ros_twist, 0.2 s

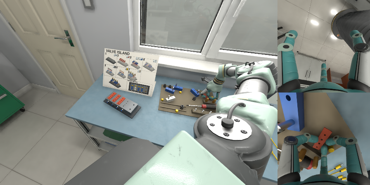R 200 -792 781, 1 0 -100, -56 -83 -1, 20, tips 0 -24 133, 10 9 132, -13 9 131. L 310 329 1098, 0 0 -100, 0 -100 0, 142, tips 0 82 147, 71 -41 147, -71 -41 147. Base. Head -38 46. Camera 87 -51 1391, 55 -43 -72, -61 -79 0

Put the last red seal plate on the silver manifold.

right_twist: {linear: {x: 0.000, y: 0.000, z: 0.012}, angular: {x: 0.00, y: 0.00, z: 0.00}}
right_gripper: {position: 0.005}
right_thumb: {thumb_x: 0.000, thumb_y: 0.000, thumb_z: 0.000}
right_index: {index_x: 0.000, index_y: 0.000, index_z: 0.000}
right_middle: {middle_x: 0.000, middle_y: 0.000, middle_z: 0.000}
left_twist: {linear: {x: 0.000, y: 0.000, z: 0.000}, angular: {x: 0.00, y: 0.00, z: 0.00}}
left_gripper: {position: 0.142}
left_thumb: {thumb_x: 0.000, thumb_y: 0.000, thumb_z: 0.000}
left_index: {index_x: 0.000, index_y: 0.000, index_z: 0.000}
left_middle: {middle_x: 0.000, middle_y: 0.000, middle_z: 0.000}
cmd_vel: {linear: {x: 0.000, y: 0.000}, angular: {z: 0.00}}
head: {pan: 0.00, tilt: 0.00}
